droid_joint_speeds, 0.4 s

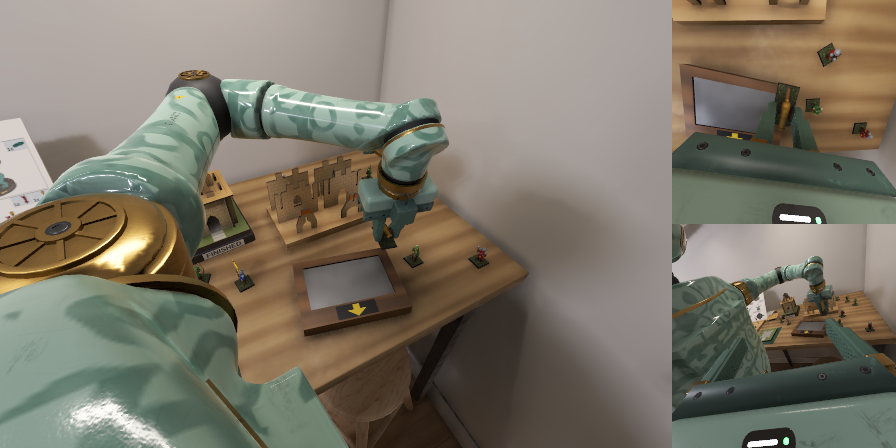R joints 34 44 -6 126 -73 86 -62, 352 -135 1144, -18 98 -7, 98 17 -12, 110. L joints 95 67 -88 122 -139 114 84, 433 331 946, 8 15 -99, 92 -39 2, 22. Torso joints 289. Base. Head 55 43. Camera 134 68 1330, 42 59 -68, 81 -58 0

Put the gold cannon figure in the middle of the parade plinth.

[0.00, 0.00, 0.00, -0.01, 0.00, 0.00, 0.00, 0.00, -0.24, 0.42, -0.01, 0.64, -0.11, -0.15, 0.35, 0.82, 0.000, 0.000, 0.000, 0.000, 0.00, 0.00]
